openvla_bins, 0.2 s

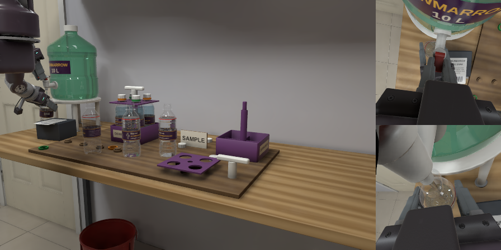R -644 -86 1386, 13 35 93, 95 23 -22, 61. L -647 -212 1320, 19 84 51, 88 9 -47, 17. Base. Camera 315, 0 -98 -20

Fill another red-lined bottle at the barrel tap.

128 128 128 128 128 128 156 128 128 128 128 128 128 38 128 128 128
